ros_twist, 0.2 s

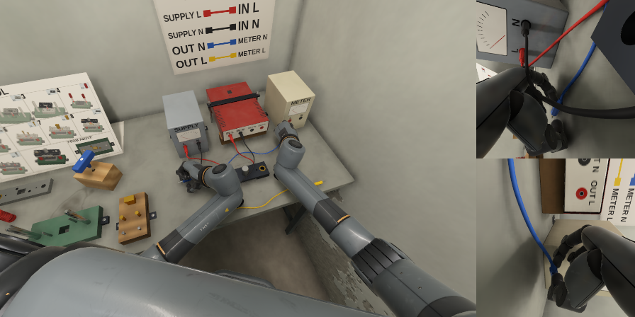R 699 -84 32, 62 -49 -61, 70 69 16, 0, tips 16 35 107, 25 57 108, 6 45 63, -14 43 56. L 413 270 6, -30 56 -77, -79 -60 -13, 12, tips 17 -27 108, 26 -67 109, 6 -44 75, -13 -41 67. Base. Head 12 55. Camera 121 15 634, 56 12 -82, 21 -98 0

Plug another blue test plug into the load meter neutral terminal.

right_twist: {linear: {x: 0.000, y: 0.000, z: 0.000}, angular: {x: 0.00, y: 0.00, z: 0.00}}
right_gripper: {position: 0.000}
right_thumb: {thumb_x: 0.000, thumb_y: 0.000, thumb_z: 0.000}
right_index: {index_x: 0.000, index_y: 0.000, index_z: 0.000}
right_middle: {middle_x: 0.000, middle_y: 0.000, middle_z: 0.000}
right_ring: {ring_x: 0.000, ring_y: 0.000, ring_z: 0.000}
left_twist: {linear: {x: -0.048, y: -0.034, z: 0.000}, angular: {x: 0.00, y: 0.00, z: 0.00}}
left_gripper: {position: 0.012}
left_thumb: {thumb_x: 0.000, thumb_y: 0.000, thumb_z: 0.000}
left_index: {index_x: 0.000, index_y: 0.000, index_z: 0.000}
left_middle: {middle_x: 0.000, middle_y: 0.000, middle_z: 0.000}
left_ring: {ring_x: 0.000, ring_y: 0.000, ring_z: 0.000}
cmd_vel: {linear: {x: 0.000, y: 0.000}, angular: {z: 0.00}}
head: {pan: 0.00, tilt: 0.00}
